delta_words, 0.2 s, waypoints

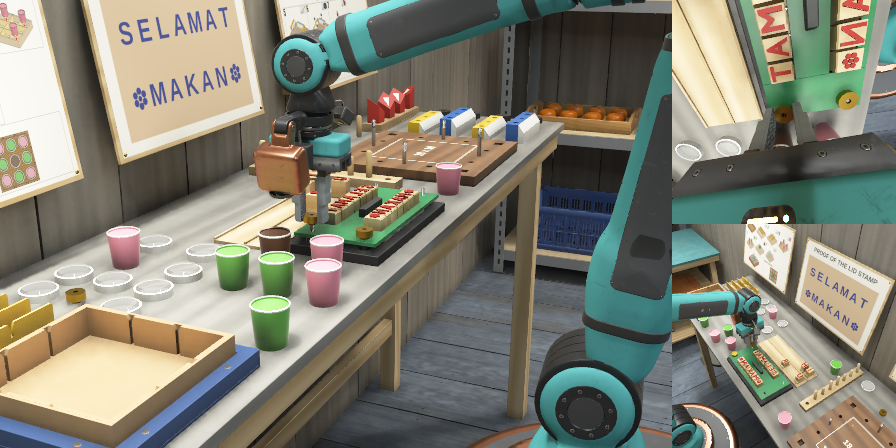R -41 397 1255, 0 100 0, 92 0 -38, 25. Camera 455, 0 31 95, 100 1 0

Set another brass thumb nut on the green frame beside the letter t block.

R left 1 down 7 ccw 4 close 10
